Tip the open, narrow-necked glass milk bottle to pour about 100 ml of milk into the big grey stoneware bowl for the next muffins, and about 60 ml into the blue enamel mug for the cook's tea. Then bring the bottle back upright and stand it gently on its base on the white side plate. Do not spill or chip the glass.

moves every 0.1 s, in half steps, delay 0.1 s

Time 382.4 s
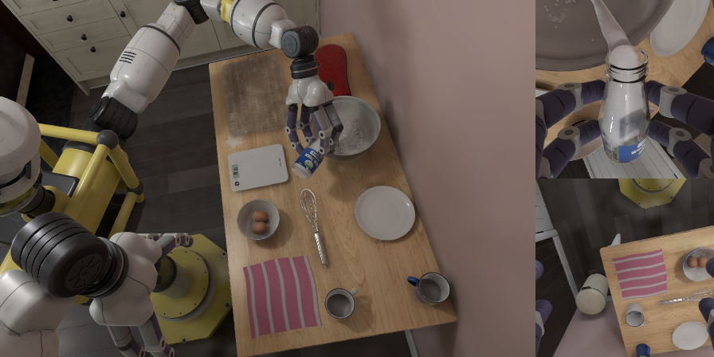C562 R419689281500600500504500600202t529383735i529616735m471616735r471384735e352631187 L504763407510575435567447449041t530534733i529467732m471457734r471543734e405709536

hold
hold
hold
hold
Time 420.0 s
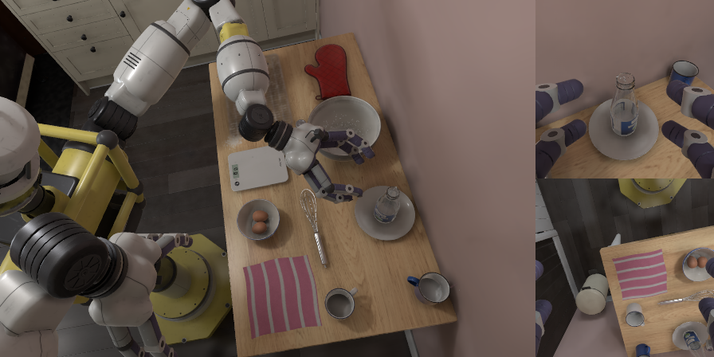C562 R419689281500600500504500600202t529383735i529616735m471616735r471384735e352631187 L532750374583545468464499407104t530565734i529435734m471435734r471565734e429691513

hold
hold
hold
hold
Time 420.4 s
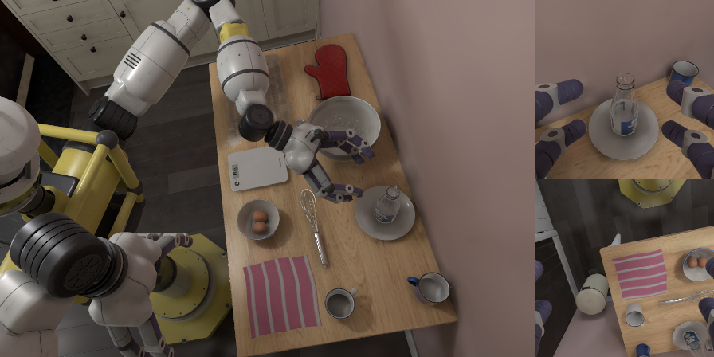C562 R419689281500600500504500600202t529383735i529616735m471616735r471384735e352631187 L532750374583545468464499407104t530565734i529435734m471435734r471565734e429691513

hold
hold
hold
hold
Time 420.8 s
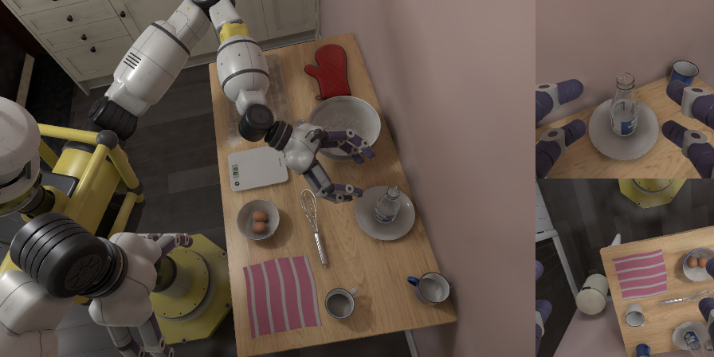C562 R419689281500600500504500600202t529383735i529616735m471616735r471384735e352631187 L532750374583545468464499407104t530565734i529435734m471435734r471565734e429691513

hold
hold
hold
hold
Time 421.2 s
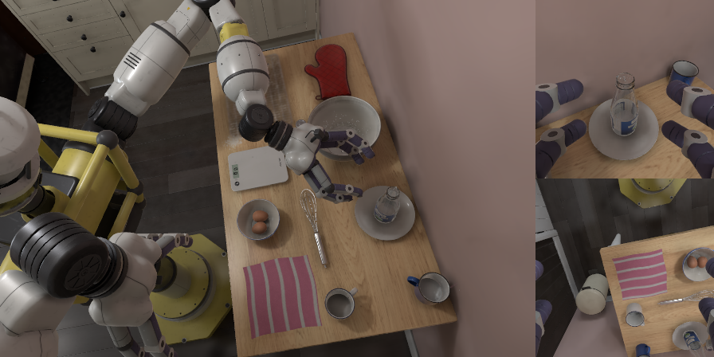C562 R419689281500600500504500600202t529383735i529616735m471616735r471384735e352631187 L532750374583545468464499407104t530565734i529435734m471435734r471565734e429691513

hold
hold
hold
hold
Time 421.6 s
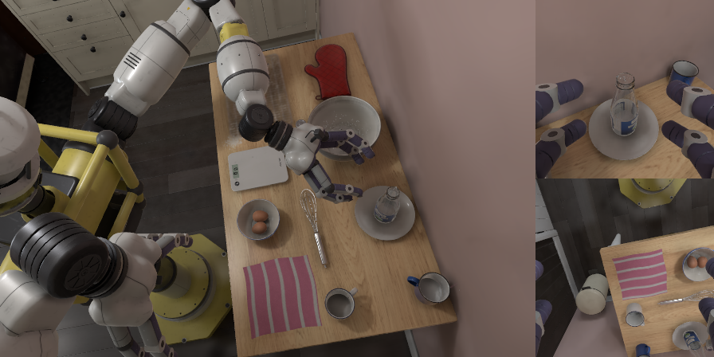C562 R419689281500600500504500600202t529383735i529616735m471616735r471384735e352631187 L532750374583545468464499407104t530565734i529435734m471435734r471565734e429691513

hold
hold
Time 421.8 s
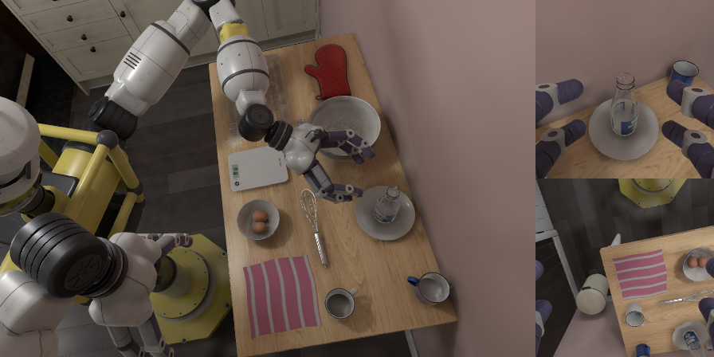C562 R419689281500600500504500600202t529383735i529616735m471616735r471384735e352631187 L532750374583545468464499407104t530565734i529435734m471435734r471565734e429691513

hold
hold
hold
hold
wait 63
done
